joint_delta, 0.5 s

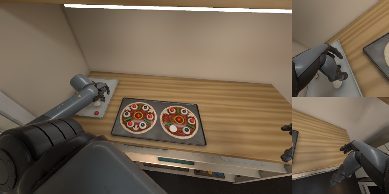R joints 36 85 -20 125 -113 80 -125, 488 -224 1094, 0 0 -100, 99 -12 0, 96, tips 17 -13 122, 29 106 123, 6 107 125, -18 107 121. L joints -46 46 27 128 35 -59 40, 334 552 921, 2 -3 -100, -82 -57 0, 32, tips 17 -13 123, 26 -79 125, 6 -44 74, -13 -41 66. Torso joints 697. Base. Head 38 48. Camera 112 49 1450, 53 41 -74, 62 -79 0

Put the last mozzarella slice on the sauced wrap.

R501499499500499500500500 L460439529482453502527501t500500500i500500500m500500500r500500500 B500500500 E500500
